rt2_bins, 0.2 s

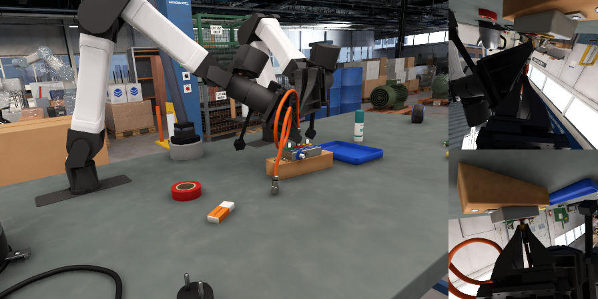R 321 122 78, 69 54 -48, -62 79 1, 13. L 321 133 132, 33 -94 -12, 94 33 3, 6. Camera 763 -390 241, -79 55 -26, 58 81 -7

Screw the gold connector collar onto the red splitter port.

0 127 127 127 126 129 126 161 131 129 130 128 124 130 168
